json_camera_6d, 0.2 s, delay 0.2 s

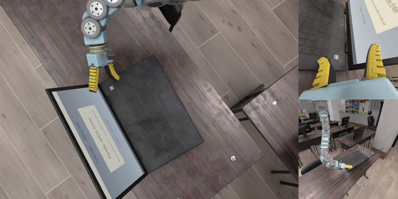R -166 -49 1025, 11 91 39, -59 38 -71, 92. Base. Camera 1076, 1 -12 -99
{"arm": {"position": [-0.166, -0.049, 1.025], "rotation": [0.798, 0.150, -0.584, -0.593, 0.376, -0.712], "gripper": 0.092}, "base": [0.000, 0.000, 0.000]}

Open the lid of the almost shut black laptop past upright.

{"arm": {"position": [-0.162, -0.044, 1.037], "rotation": [0.780, 0.184, -0.598, -0.618, 0.375, -0.690], "gripper": 0.092}, "base": [0.000, 0.000, 0.000]}
